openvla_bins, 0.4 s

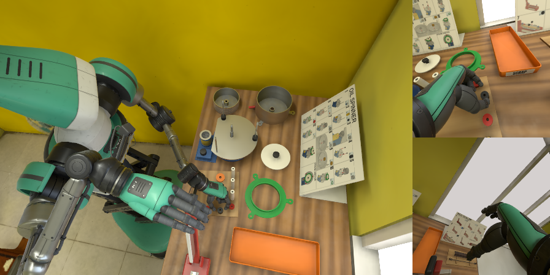R -47 152 563, 53 58 62, 76 1 -65, 96, tips 15 -12 123, 21 106 124, 4 106 125, -13 107 122, -28 104 102. L 56 290 1071, 11 81 57, -99 10 4, 19, tips 15 -23 124, 15 -71 125, 6 -44 74, -10 -40 66, -21 -39 60. Base. Camera 1129, -8 -50 -86

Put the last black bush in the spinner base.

128 128 128 128 128 128 255 128 128 128 128 128 128 128 128 128 128 128 128 128 128 128 129 133 138 127 126 127 51 128 128 128 128 128 128 128 128 128 128 128 128 128 128 128 128 128 128
